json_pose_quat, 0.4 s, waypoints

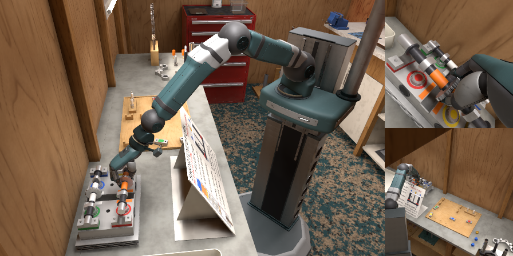R 730 -218 137, 5 10 -99, 88 -47 0, 1, tips 13 38 124, 25 57 126, 6 52 122. Base. Camera 1075 394 846, -60 -55 -58, -69 73 2
{"arm": {"position": [0.730, -0.218, 0.137], "rotation": [0.029, -0.856, -0.514, -0.047], "gripper": 0.001, "thumb": [0.013, 0.038, 0.124], "index": [0.025, 0.057, 0.126], "middle": [0.006, 0.052, 0.122]}, "base": [0.000, 0.000, 0.000]}

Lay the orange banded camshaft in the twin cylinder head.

{"arm": {"position": [0.735, -0.222, 0.122], "rotation": [0.026, -0.854, -0.518, -0.043], "gripper": 0.000, "thumb": [0.022, 0.057, 0.117], "index": [0.020, 0.038, 0.118]}}
